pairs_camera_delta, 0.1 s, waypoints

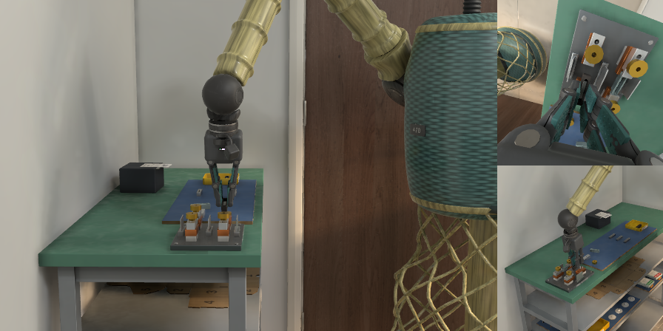R -53 67 1498, 1 95 33, -100 0 2, 12. Camera 394, 0 -99 -16

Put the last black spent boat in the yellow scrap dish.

position x=-5 y=-21 z=+46 rotation rx=-0.4 ry=+0.1 rz=-0.1 grip=-4
